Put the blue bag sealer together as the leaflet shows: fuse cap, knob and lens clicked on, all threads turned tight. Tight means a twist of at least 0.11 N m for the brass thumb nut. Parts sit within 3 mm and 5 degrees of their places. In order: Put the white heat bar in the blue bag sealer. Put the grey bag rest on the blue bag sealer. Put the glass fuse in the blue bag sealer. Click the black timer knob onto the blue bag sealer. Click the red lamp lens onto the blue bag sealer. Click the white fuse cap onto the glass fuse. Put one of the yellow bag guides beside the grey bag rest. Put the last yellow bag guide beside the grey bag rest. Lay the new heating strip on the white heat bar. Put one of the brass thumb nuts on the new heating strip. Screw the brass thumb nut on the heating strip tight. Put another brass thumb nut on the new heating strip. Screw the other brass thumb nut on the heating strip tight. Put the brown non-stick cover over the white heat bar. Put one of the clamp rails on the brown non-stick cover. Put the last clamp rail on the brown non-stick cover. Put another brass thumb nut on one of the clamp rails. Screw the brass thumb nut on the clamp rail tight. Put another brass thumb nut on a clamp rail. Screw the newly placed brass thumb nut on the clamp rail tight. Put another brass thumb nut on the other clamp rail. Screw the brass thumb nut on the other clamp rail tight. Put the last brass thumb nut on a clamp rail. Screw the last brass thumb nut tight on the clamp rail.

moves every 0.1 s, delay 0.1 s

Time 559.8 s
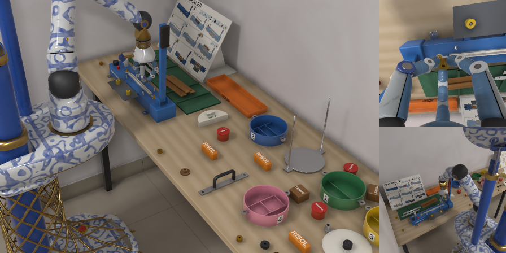C536 R456783724499600499512501599014t500486646i514508646m487508646e396675701

R512525492501503499500
R504517495
R501508498
hold
hold
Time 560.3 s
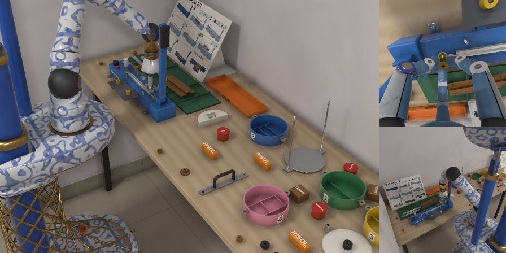C536 R461793722500600500516500599014t500486646i513508646m487508646e400678705

hold
R500501499
R501503499500500499500
R502504500499500498500i490493494m510496495
R501504500
R500504500
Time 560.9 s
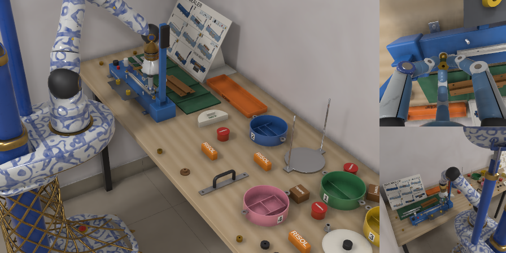C536 R461794722501600499515500599014t500486646i513508646m487508646e400679706

R500505499
R500505499
R500505500
R500505500
R500503500
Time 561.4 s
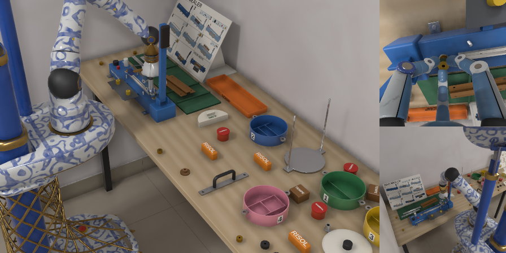C536 R461797722501600499516501599014t500486646i514508646m487508646e402680707

R500501500
hold
hold
R500500500498500499500
R500499500496500498500
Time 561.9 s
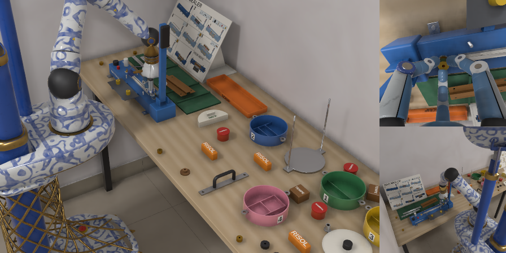C536 R461798722502600498516502599014t500486646i514508646m487508646e401681708

hold
hold
hold
R500500501500510500500
R500500502501522499500e493507508
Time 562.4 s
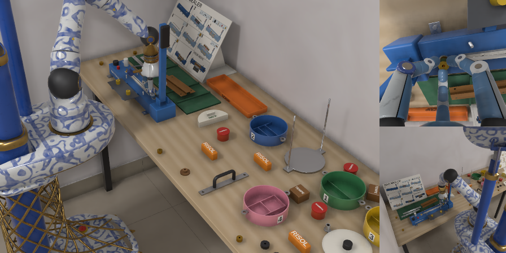C536 R461798722503600496522504597014t500486646i514507646m487508646e400682709

R500499502501536498500
R499499501501549498500t501508496i488496494m508496496
R500500501502556497500e486515515
R500499501502557497500
R500499501502556497500e486518514
